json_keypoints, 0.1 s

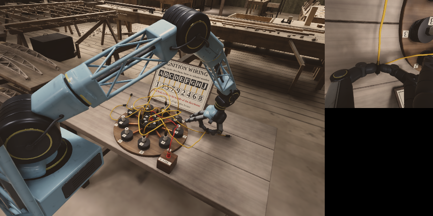R 750 -331 915, 0 21 -98, 11 97 21, 6, tips 0 -18 158, 30 120 161, 0 12 160, -30 117 163. Base. Camera -121 -454 1621, 75 35 -56, 46 -88 6
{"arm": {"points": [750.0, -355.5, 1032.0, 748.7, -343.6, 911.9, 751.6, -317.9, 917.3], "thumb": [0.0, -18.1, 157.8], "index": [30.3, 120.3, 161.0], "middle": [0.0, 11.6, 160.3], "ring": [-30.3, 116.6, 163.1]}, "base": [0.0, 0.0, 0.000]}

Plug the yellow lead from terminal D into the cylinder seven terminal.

{"arm": {"points": [746.0, -353.5, 1076.7, 744.6, -338.2, 957.3, 746.8, -318.8, 961.5], "thumb": [0.0, -12.1, 154.8], "index": [30.3, 118.3, 162.0], "middle": [0.0, 2.6, 155.3], "ring": [-30.3, 113.6, 166.1]}, "base": [-0.1, 0.0, 0.000]}
